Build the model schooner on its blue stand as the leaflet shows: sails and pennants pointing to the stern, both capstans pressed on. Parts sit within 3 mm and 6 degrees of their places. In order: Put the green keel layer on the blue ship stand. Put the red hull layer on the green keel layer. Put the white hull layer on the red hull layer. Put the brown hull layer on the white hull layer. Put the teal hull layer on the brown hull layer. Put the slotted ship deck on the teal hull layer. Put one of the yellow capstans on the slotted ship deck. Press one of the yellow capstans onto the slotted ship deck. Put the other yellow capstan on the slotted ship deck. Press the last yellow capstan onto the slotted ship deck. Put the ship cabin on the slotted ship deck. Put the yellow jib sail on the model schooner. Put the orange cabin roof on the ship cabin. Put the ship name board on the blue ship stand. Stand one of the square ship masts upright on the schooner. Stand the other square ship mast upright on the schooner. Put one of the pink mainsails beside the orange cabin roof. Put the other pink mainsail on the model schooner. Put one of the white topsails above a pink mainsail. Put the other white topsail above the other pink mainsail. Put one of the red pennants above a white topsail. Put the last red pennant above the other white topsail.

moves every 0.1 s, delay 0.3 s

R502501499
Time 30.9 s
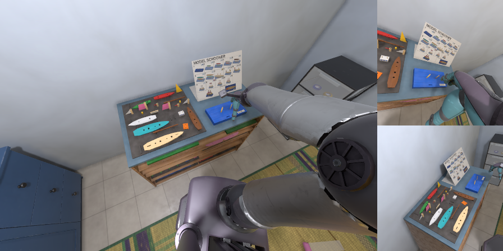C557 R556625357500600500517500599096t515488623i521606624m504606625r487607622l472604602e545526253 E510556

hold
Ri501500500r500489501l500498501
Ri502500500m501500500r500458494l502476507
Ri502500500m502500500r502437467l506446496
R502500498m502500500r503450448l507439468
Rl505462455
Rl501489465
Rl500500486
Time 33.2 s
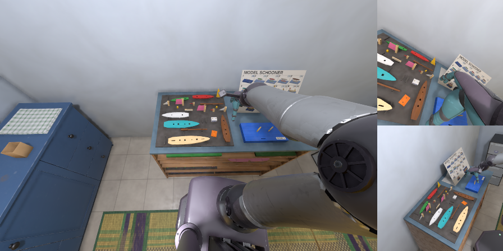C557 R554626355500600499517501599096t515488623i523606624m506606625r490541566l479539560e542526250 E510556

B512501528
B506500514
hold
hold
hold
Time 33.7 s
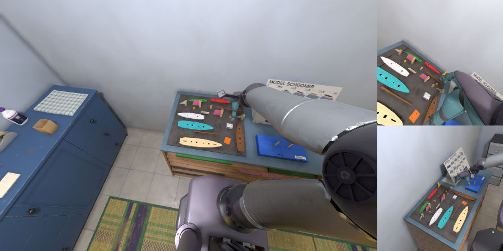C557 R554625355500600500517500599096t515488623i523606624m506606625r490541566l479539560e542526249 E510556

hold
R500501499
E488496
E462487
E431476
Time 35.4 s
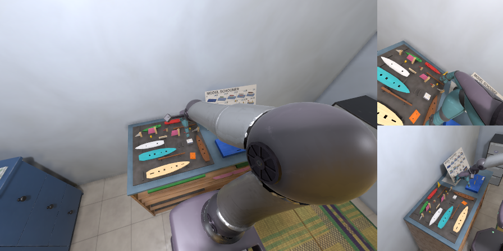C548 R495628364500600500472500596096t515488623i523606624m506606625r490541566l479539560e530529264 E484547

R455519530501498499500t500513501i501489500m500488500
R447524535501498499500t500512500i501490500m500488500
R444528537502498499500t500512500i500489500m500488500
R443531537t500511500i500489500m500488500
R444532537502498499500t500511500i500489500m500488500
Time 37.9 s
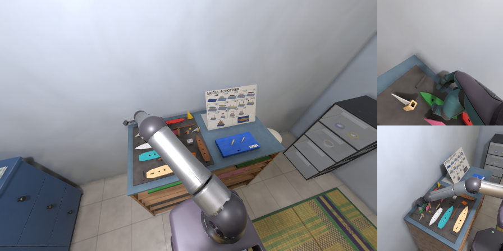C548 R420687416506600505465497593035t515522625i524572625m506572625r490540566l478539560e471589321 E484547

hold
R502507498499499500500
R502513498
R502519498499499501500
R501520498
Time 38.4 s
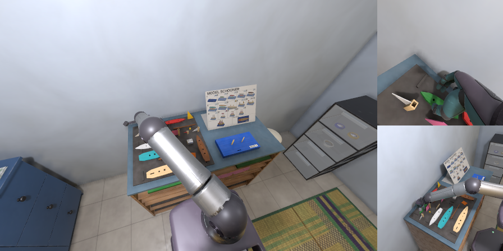C548 R419688416506600505464497593035t515522625i524572625m506572625r490540566l478539560e470589322 E484547

R502517498
R502512498
R502507498500500500500
hold
hold
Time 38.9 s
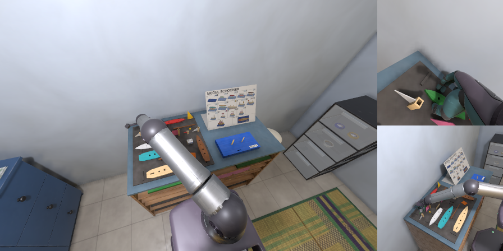C548 R420695416505600504464498593035t515522625i524572625m506572625r490540566l478539560e470594323 E484547

hold
hold
hold
hold
Rt501502500m500499500
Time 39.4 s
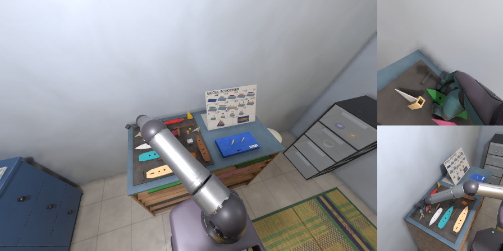C548 R419695416505600504464498593035t515522624i524572625m506572625r490540566l478539560e470594323 E484547

Rt500506500i500491500m500495500
hold
Ri500496500m500495500
Rt501506500i500497500m500495500
Rt501506499i500499500m500498500l501500499
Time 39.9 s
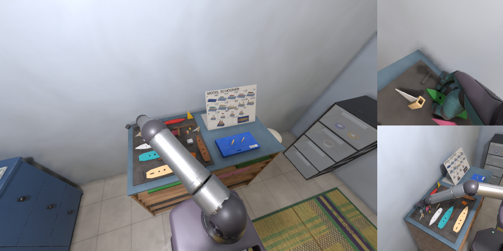C548 R419695416505600504464498593028t514524625i524566625m506568625r490540566l478539560e470594324 E484547

Rt502517495i499493498m500494497r500500497l501500498
Rt503528490i498488496m499489495l501500497
Rt503527490i498488496m499487494r500500497
Rt502523492m499488495r500500497l501500497
R501499498t502518494i499490497m500490496r500500497
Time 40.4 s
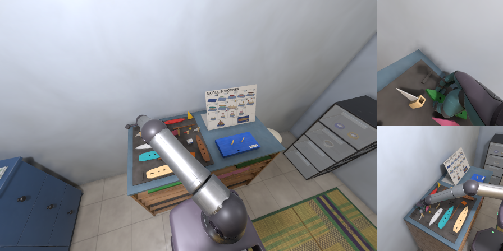C548 R419695416505600504464498593021t515529624i523563625m507566625r490540564l479539558e470595324 E484547

R501497498t501517495r500500497l500500498
R501495498i499491498r500500497l500500498
R502492498t501517495m499491497l500500498
R502491498t501516495i499492498r500501497l500501498
R502491498t501515496i499493498m499492497
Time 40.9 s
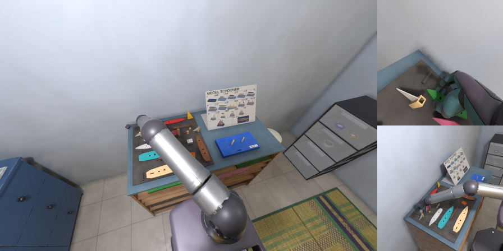C548 R419695416505600504464498593021t515528624i524563625m507566625r491540560l479539554e470594323 E484547

R502492498t501514496r499501498l500501499
R501494498r499501499l500501499
R501495499i499494498m500493498
Rt501513497r500501499l500501499
Rr500502499l500501499
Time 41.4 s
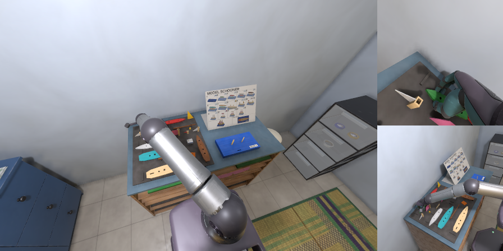C548 R420692416505600504464498593021t514528624i524563625m506566625r490541557l479540552e471592323 E484547

R502499498
hold
hold
hold
hold
hold
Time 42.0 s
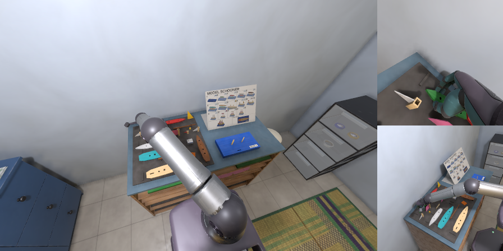C548 R419691416505600504464498593021t514528624i523563625m506565625r490543556l478542551e471591323 E484547

R503500497
R503500496
hold
hold
hold
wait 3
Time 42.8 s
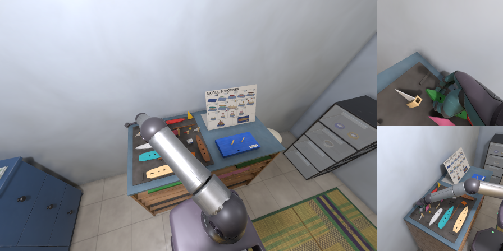C548 R420691416505600504464498593021t514528624i523563625m506565625r490543556l478542551e471591322 E484547

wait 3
R502489498
R505478499500502500500
R516466501500507500500
R529461502501514500500
R540462504501519500500t500512497
R546466504501523500500
R549470504501524500500t500513496
R551473504501525500500m500493497
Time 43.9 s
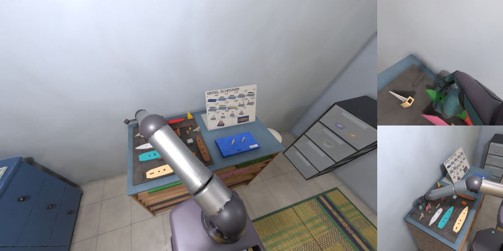C548 R425681416505600504472498596021t514528624i523563625m506565625r490543556l478542551e472582319 E484547

R552475503501525500500t501514496
R552477503500525499500
R552478502500525499500t502516496i499493498m499492497
R551479501501525499500t502517496m499491497
R551480500501526499500
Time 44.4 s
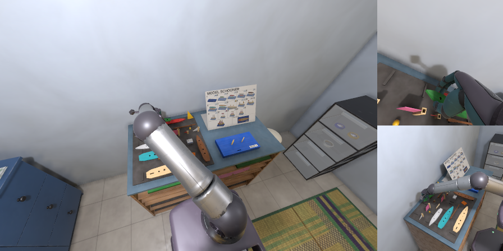C548 R444670419506600503504496600021t514528624i523563625m507565625r490543556l478542551e471574313 E484547

R551481499501526500500
R551482499501526500500t501516496m500492497
R551484498501525500500t501513496i499494498m500493497
R551485498501525499500
R550486497500525499500t501512497i500495499
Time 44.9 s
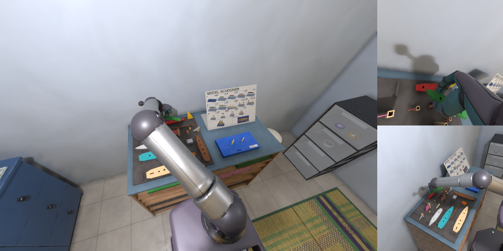C548 R463662419507600502538496592021t514528624i523563625m506565625r490543556l478542551e472571311 E484547

R551487496500525499500
R550488495501525500500t501514496i499494498
R550489495501525500500i499494498
R550491494501525500500
R550492494500525500500
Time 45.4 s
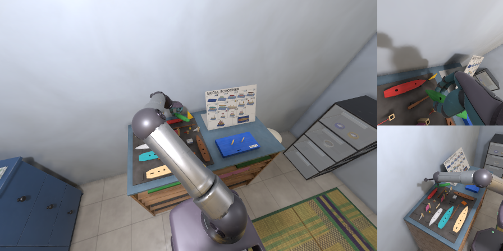C548 R483656419508600500567495574021t514527624i524562625m507565625r490543556l478542551e473570312 E484547

R550493493500525499500
R550493492501525499500
R550495491501525499500
R550495490501525500500
R549497490501526500500
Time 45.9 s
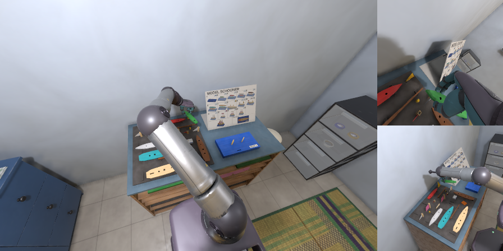C548 R502653417508600498588494547021t514528624i524562625m507565625r490543556l478542551e476571316 E484547

R549498489501526500500
R549499489500525500500
R549500488500525500500
R549501488500525500500
R549502487501525500500t502515496m499492497
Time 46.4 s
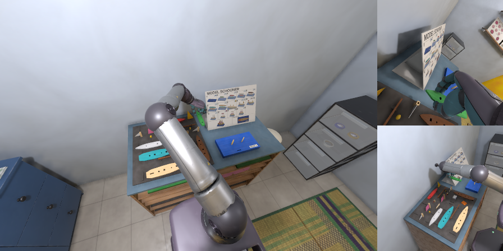C548 R521651414507600497599494514021t514528624i524562625m507565625r490543556l478542551e481573322 E484547

R549503486501525500500
R549504485501525500500
R549505484500525499500
R549507483500525500500
R548508483500525500500
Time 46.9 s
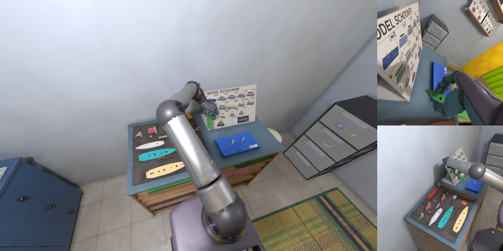C548 R539652409505600496598494480021t514528624i524562625m506565625r490543556l478542551e489576329 E484547

R548509482501525500500
R548510481501525500500
R547511481501525500500
R547512480501525500500
R547514479501526500500
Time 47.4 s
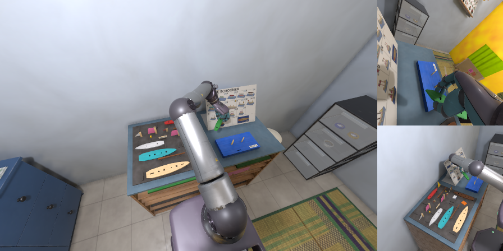C548 R558654403504600494585494448021t514528624i524562625m506565625r490543556l478542551e499580337 E484547

R547514478501525500500
R547516478501525500500
R546517477500525500500
R546518476500525500500
R545520476501525500500
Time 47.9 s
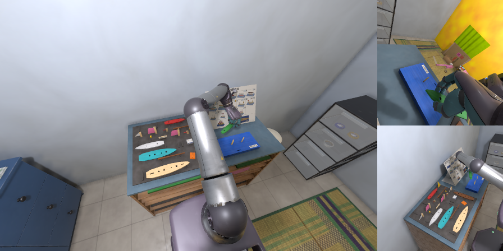C548 R576659396502600495562495422021t514528624i524562625m506565625r490543556l478542551e513585343 E484547

R540523478501522500500
R532526481501518500500
R520525487
R510522492
R503516496
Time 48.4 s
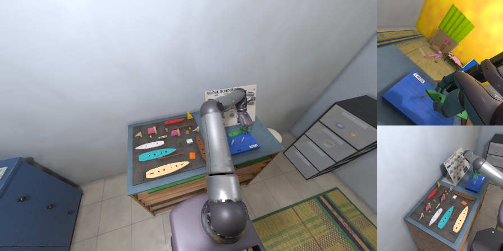C548 R593667388500600495534495406021t514528624i524562625m506565625r490543556l478542551e529592348 E484547

R501511497
R500506498
R500504498
hold
hold
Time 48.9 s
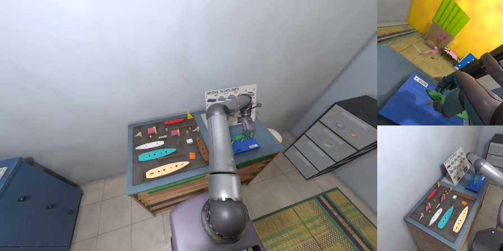C548 R597674386500600495527496404021t514528624i524562625m506565625r490543556l478542551e532595349 E484547

hold
hold
R498500498501501499500
R498501498
R497502499501501498500
R498505499
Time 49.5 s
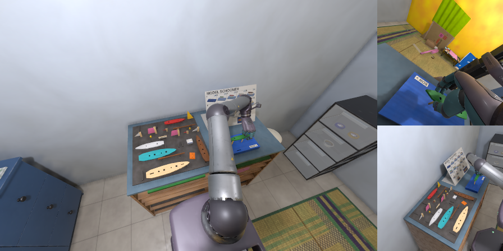C548 R597675386500600495527496404021t514528624i524562625m506565625r490543556l478542551e532596349 E484547

R499508498501500499500
R500510498
R500515498
R499519498
R499522498
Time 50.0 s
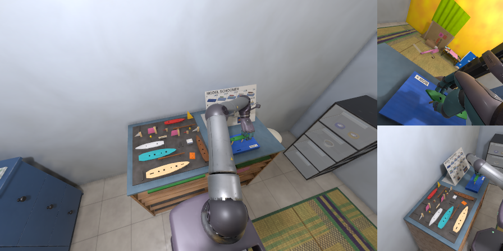C548 R597677386502600497526496404021t514528624i524562625m506565625r490543556l478542551e531596349 E484547

R500523498t500514496i499493498m500493497
R500523498
R500522498
R500518498t501515496
R499514498
